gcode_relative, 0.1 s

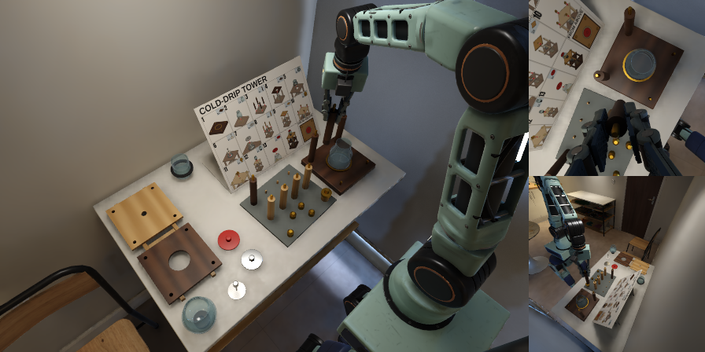R 460 -195 299, 12 -13 -98, -75 -66 -1, 21. Base. Camera 79 401 914, 45 -41 -80, -67 -75 1

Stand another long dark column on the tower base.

G91 G1 X-8.9 Y-22.0 Z-3.5 A-0.2 B0.3 C-0.4 S10.8
